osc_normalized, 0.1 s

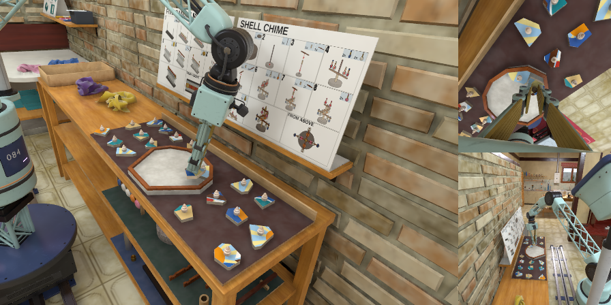R 849 -169 92, -26 3 -97, -14 -99 0, 15. Base. Camera 975 -872 522, -4 88 -48, 99 8 7

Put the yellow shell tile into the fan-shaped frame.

[0.002, 0.001, -0.017, 0.000, 0.000, 0.000, 1.00, 0.000, 0.000, 0.000]
